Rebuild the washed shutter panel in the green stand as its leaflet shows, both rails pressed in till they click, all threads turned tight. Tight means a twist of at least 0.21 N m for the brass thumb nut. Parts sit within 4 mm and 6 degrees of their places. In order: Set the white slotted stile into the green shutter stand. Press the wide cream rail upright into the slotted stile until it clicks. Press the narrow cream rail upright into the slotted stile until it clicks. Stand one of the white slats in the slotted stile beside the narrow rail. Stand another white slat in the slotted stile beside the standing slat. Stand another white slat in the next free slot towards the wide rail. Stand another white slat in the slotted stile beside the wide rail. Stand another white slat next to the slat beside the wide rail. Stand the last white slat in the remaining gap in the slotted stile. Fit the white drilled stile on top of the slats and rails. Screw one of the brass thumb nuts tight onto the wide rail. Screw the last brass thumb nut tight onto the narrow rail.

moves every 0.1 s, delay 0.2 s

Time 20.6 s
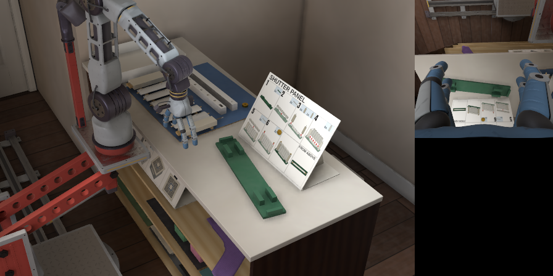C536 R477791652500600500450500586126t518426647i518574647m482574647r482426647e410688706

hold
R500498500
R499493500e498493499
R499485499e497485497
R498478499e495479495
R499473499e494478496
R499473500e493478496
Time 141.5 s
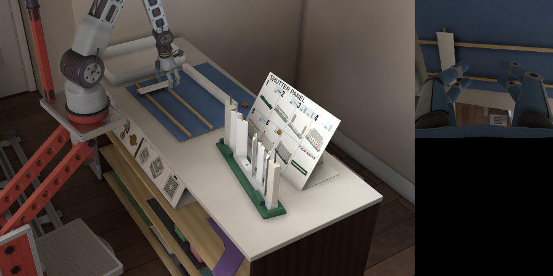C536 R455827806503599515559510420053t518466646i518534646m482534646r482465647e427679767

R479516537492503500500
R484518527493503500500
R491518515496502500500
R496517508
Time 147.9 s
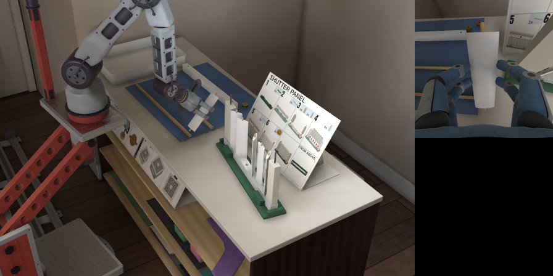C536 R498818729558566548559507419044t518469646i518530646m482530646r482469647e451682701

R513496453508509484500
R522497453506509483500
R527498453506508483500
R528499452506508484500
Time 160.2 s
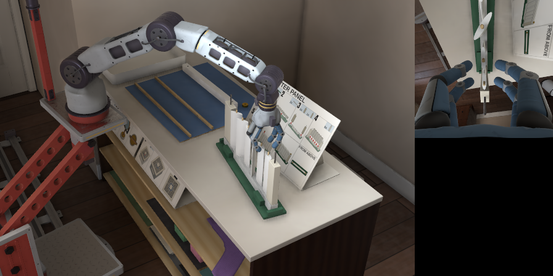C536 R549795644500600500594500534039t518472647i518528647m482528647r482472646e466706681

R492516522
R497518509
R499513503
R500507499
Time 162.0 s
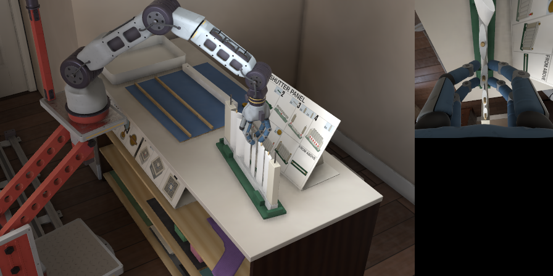C536 R543802660500600500594500534011t518487647i518514647m482514647r482485647e463698689

hold
Rt500498501m500502501
Rt500499500
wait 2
Rt500497500i500504500m500504500r500496500
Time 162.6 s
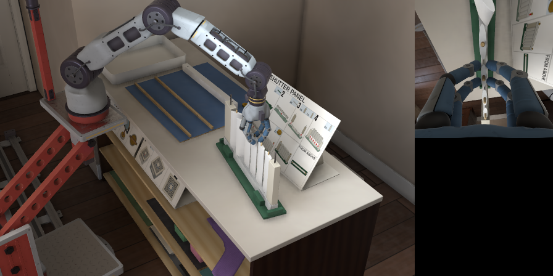C536 R543802660500600500594500534008t518487647i518512646m482512647r482488646e463698689

R500501500t500493500i500507500m500507500r500493500
Rt500491500i500510500m500510500r500490500
R500499500t500489500i500511500m500511500r500489500
R500494500t500491500i500510500m500510500r500490500
R500490501
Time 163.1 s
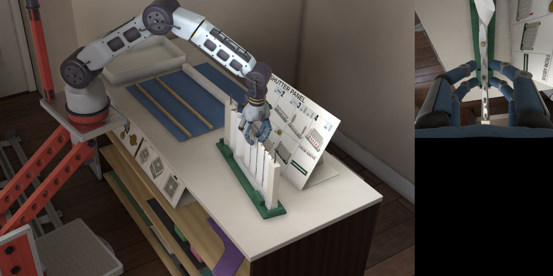C536 R543803660500600500594500534024t518480647i518520646m482520647r482480646e463698689

R498484505
R495482513
R489486529
R484495544
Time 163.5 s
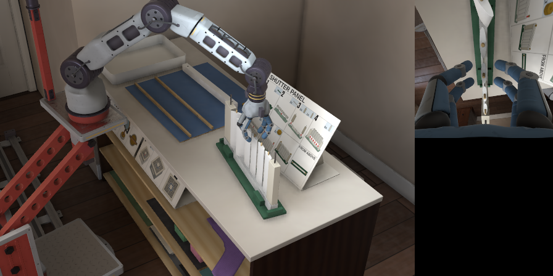C536 R542798661500600500594500534039t518472647i518528647m482528647r482472646e462696689

R481499552
R482502550
R486509537
R492516522
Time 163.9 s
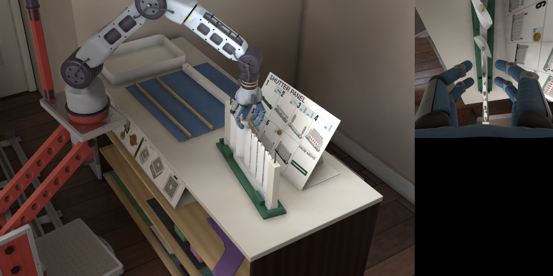C536 R536796678500600500594500534039t518472647i518528647m482528647r482472646e457688697

R497517509
R499514504
hold
hold
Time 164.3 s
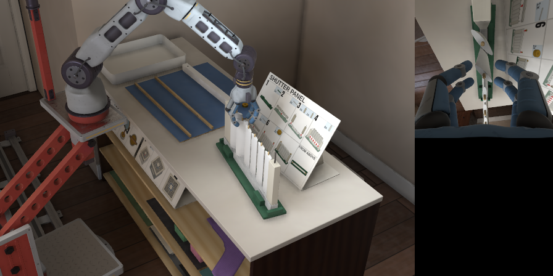C536 R533801687500600500594500534039t518472647i518528647m482528647r482472646e456686702

R500500499
hold
hold
hold
R500500499t500504500i500497500m500496500r500503500
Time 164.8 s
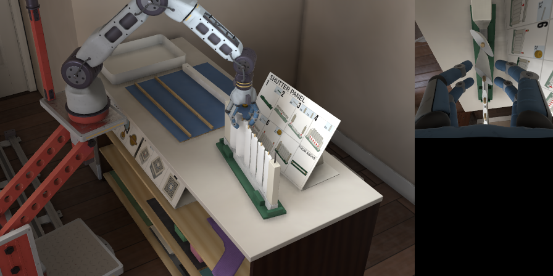C536 R533803686500600500594500534039t518472647i518528647m482528647r482472646e457686702

R501501498t500507500i500493500m500493500r500507500
Rt500510500i500490500m500490500r500510500
Rt500510500i500489500m500489500r500511500
Rt500505500i500490500m500494500r500510500
Rt500505500i500495500m500494500r500505500
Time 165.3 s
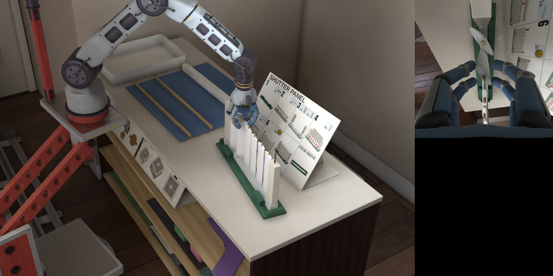C536 R533803686500600500594500534023t518481647i518521647m482520647r482479646e457687702

Rt500501499m500498499r500501499
Rt500505499i500494498m500492498r500505498
Rt500501500i500498500m500498500r500501500
Rt500501500i500497499m500498499r500502500
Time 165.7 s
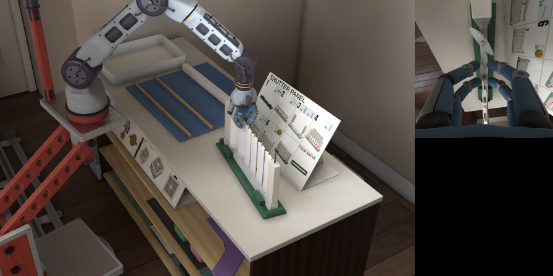C536 R533803686500600500594500534011t518486646i518514647m482514646r482486646e457687702

Rt500503499i500495498m500495498r500505499
Rt500504499i500494498
hold
Rt500503499
hold
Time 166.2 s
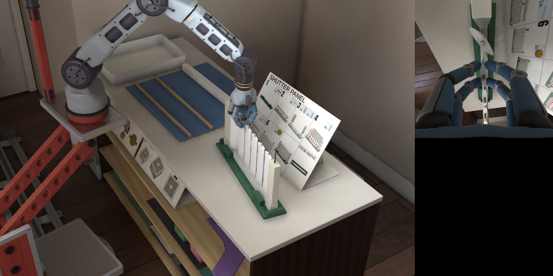C536 R533803686500600500594500534005t518489646i518510645m482510645r482490646e457687702

Rt500502499i500497499m500498499r500502499
Rm500498500
Rt500501500i500499500m500499500r500501500
R500501500t500501500i500499500m500499500r500501500
Rt500499500i500501500m500500499r500499500
R500500500m500501500
R500497500t500499500i500501500r500499500
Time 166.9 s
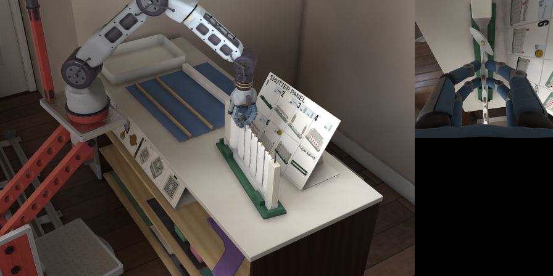C536 R533803686500600500594500534005t518488646i518510646m482510646r482489646e457687702

R500493500t500498500i500502500m500502500r500498500
R499488502t500495500i500505500m500505500r500495500
R498483506t500492500i500510500m500510500r500491500
R494484516t500489500i500512500m500513501r500488500
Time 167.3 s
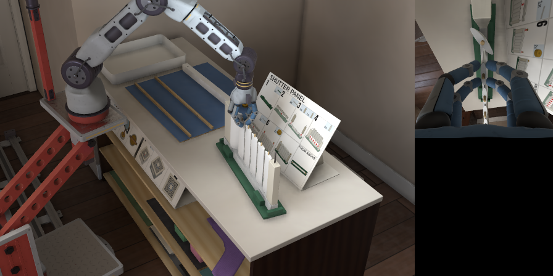C536 R533801686500600500594500534009t518486646i518512646m482512645r482487646e456686702

R489491530t500490500i500512501m500512501r500488501
R487502534t500493500m500508501
R491513525
R496517511i500502500
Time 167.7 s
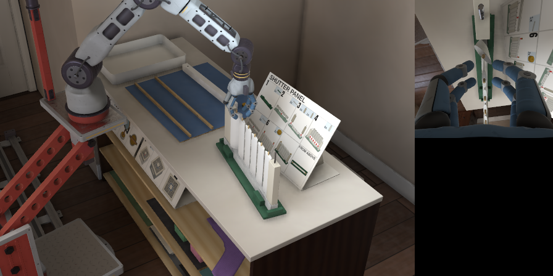C536 R530796694500600500594500534034t518474646i518525646m482525646r482475646e453682705

R499516504m500501500
R499510501
hold
hold
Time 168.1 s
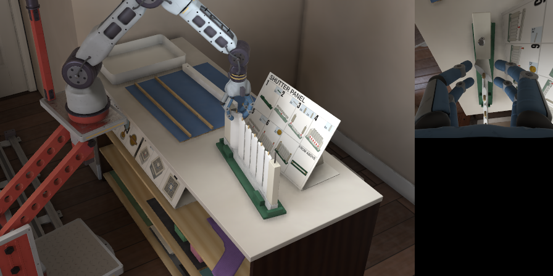C536 R529802699500600500594500534039t518472646i518528647m482527647r482472647e453683708

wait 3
R500499500t500503500i500496500m500497500r500504500
Rt500507500i500493500m500493500r500507500
R500498501t500510500i500490500m500490500r500510500
R500498501t500510500i500489500m500489500r500511500
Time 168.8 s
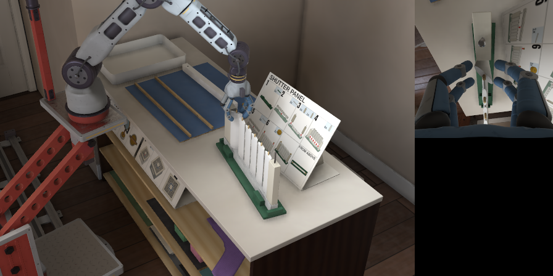C536 R529803699500600500594500534036t518474646i518526647m482526647r482474647e454683708

Rt500503500i500498500m500498500r500502500
Rt500504499i500493498m500493498r500507498
Rt500501500i500498500m500498500r500502500
Rt500504500i500496500m500496500r500504500
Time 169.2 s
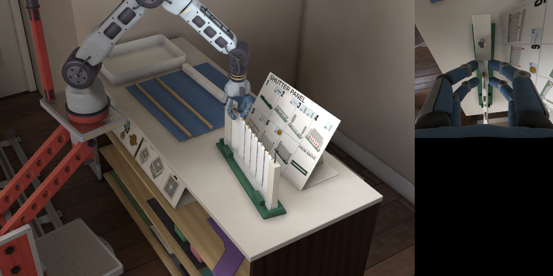C536 R529802699500600500594500534018t518483646i518517647m482517647r482483647e453683709

Rt500501500i500499500m500499500r500501500
Rt500504499i500493498m500494498r500507498
Rt500502500i500499500m500498500r500501500
Rt500502499i500497499m500497499r500503499
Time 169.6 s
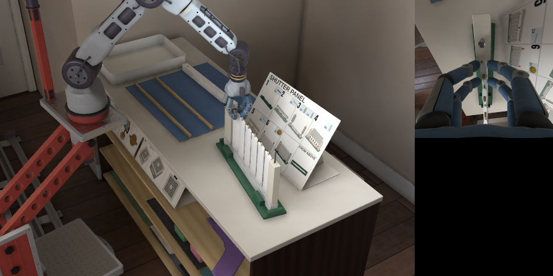C536 R529802699500600500594500534011t518486646i518513646m482514646r482487646e453683709

Rt500503499i500496499m500496499r500504499
hold
Ri500496499m500496499r500504499
hold
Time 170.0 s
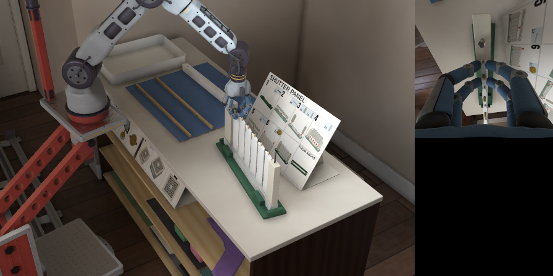C536 R529802699500600500594500534005t518489645i518510645m482511645r482490645e453683709

hold
Rt500501499i500498499m500498499r500502499
R500501500t500501500i500501500m500501500r500500499
R500500500t500499500r500499500
Ri500501500m500501500r500499500
R500498500t500498500i500501500m500501500r500499500
R500497500t500498500i500502500m500502500r500498500
R500492500t500495500i500506500m500505500r500494500
R501486500t500491501i500510501m500509501r500490501
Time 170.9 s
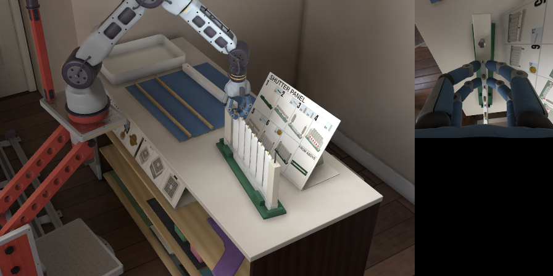C536 R529802699500600500594500534008t518487646i518511646m482512646r482489645e453682709

R500475501t500488501i500513501m500512501r500487501
R500468503t500490501i500511501m500511501r500489501
R498466511500499500500t500494500m500508500r500492500
R497471521i500504500r500496500
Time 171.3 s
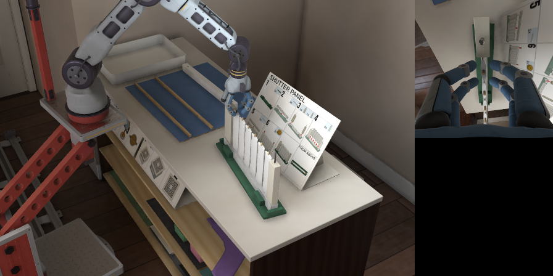C536 R529796699500600500594500534026t518478646i518520646m482520646r482480646e451680709

R494479536500497500500
R491488549500496500500
R489495560500495500500
R489499564500495500500
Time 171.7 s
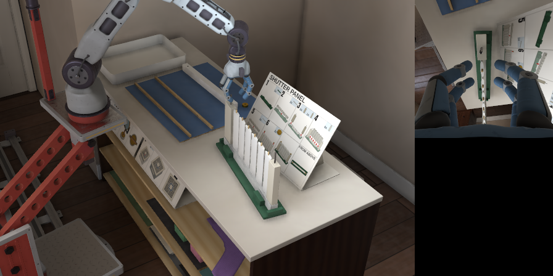C536 R527785707500600500593500536039t518472647i518527647m482528646r482472646e445675713

R489503565500496500500
R488507565500496501500
R487513563500496501500
R487518562501497500500
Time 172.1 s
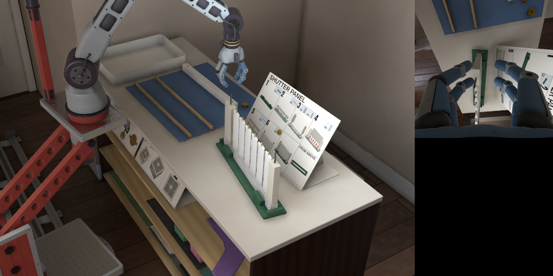C536 R523784732501600500591500542039t518472646i518528647m482528646r482472646e441673724

R487522561501498500500
R487525561501498500500
R487527560500497500500
R486526560
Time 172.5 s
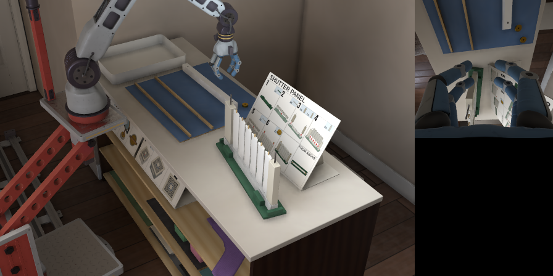C536 R518790757500600500589500545039t518472646i518528647m482528646r482472646e442675735

R487526560501498500500
R487527560501498500500
R487527560501497500500
R486527561
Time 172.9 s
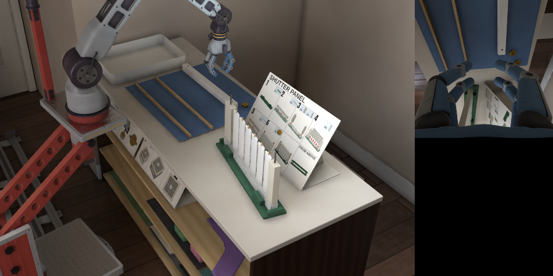C536 R512801782500600499588501548039t518472646i518528647m482528646r482472646e445681748

R486526560501498500500
R487526560500498500500
R488526557500498500500
R489527553501498499500
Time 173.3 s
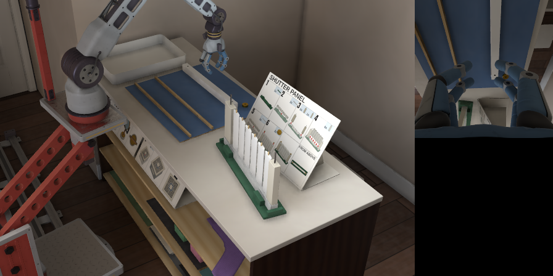C536 R507812806500600500586500551040t518472646i518528647m482528646r482472646e447690763

R491528541
R493528529501499500500
R496524515
R499519507
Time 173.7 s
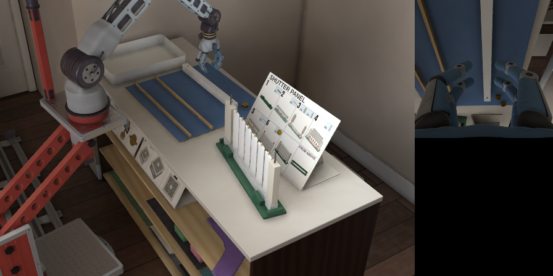C536 R502822827500600500585500553040t518472646i518528647m482528646r482472646e447702777

R500512502
R500507500
R500502499
hold
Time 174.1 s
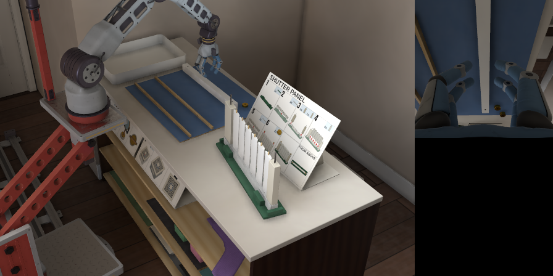C536 R501831832500600500584500554040t518472646i518528647m482528646r482472646e449708781

R500500500
hold
hold
R500505500
R500511501
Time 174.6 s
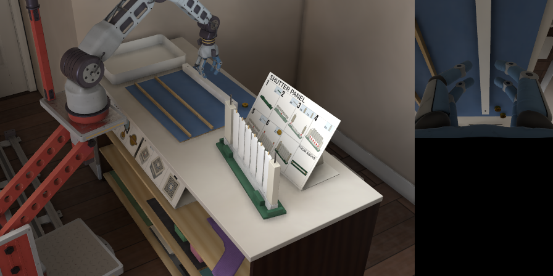C536 R501831831500600500584500554040t518472646i518528647m482528646r482472646e449708781

R500522502
R500530502500501500500
R500534501
R500530500
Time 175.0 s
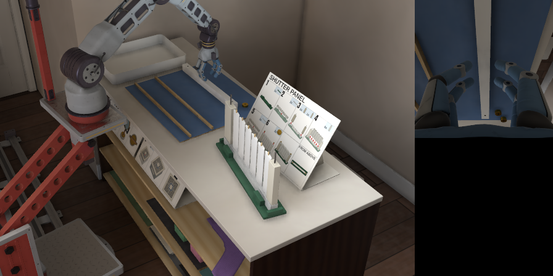C536 R501837832500600500584500553040t518472646i518528647m482528646r482472646e450711782

R500520500
R500512500
hold
R500502500
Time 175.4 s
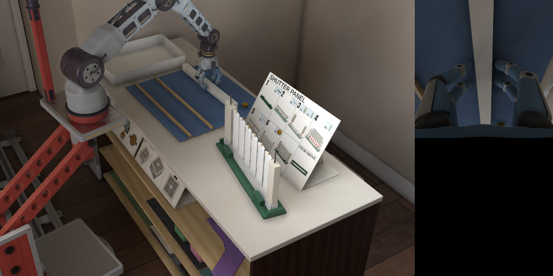C536 R501847832500600500585500553040t518472646i518528647m482528646r482472646e453718785

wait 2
R500500500t500501500i500498500m500499500r500501500
Rt500505500i500494500m500495500r500505500
Rt500508500i500491500m500492500r500508500
Rt500505500i500495500r500506500
Rt500505500i500494500m500495500r500505500
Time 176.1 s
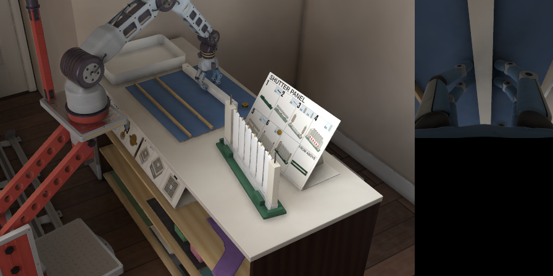C536 R501848832500600500585500553036t518474646i518526647m482527646r482474646e453719785

Rt500501500i500498500m500498500r500502500
Rt500514495i500479492m500481493r500520493
Rt500527487i500462479m500463480r500537480
Rt500536479i500452465m500452467r500548467
R500498500t500534480i500453467m500454468r500546468
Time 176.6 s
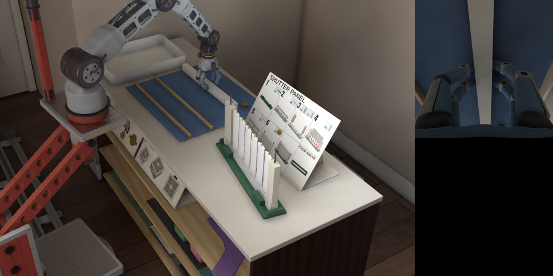C536 R501848832500600500585500553022t518480646i518519647m482519646r482481646e453719785

R500494500m500454469
R500486500
R500477499i500453467
R499466495
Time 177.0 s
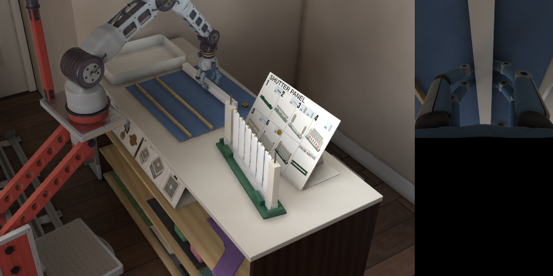C536 R501847832500600500585500553020t519482645i518519646m482519646r482482645e453719785

R498459490
R496457480500501500500
R495459471
R493460463499502500500
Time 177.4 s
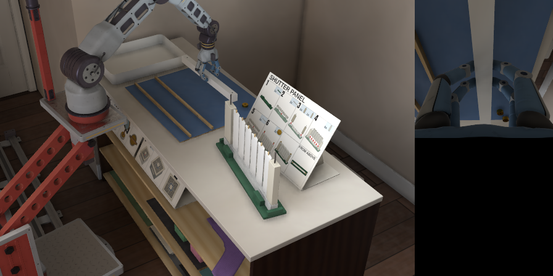C536 R501833829500600500585500553020t519482645i518519646m482519646r482482645e450710781

R492461460499502500500
R491461458500502500500
R491461457500502500500
R491461457499502501500
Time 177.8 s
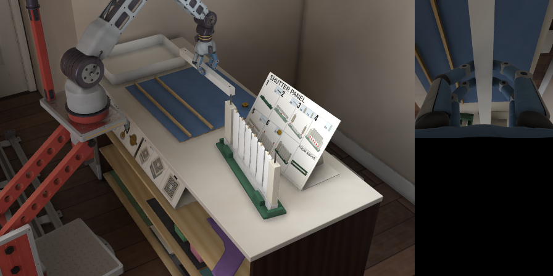C536 R498818815500600500586500551020t519482645i518519646m482519646r482482645e445694771

R491462458499502501500
R491462457500503500500
R491461457
R492461457499502500500
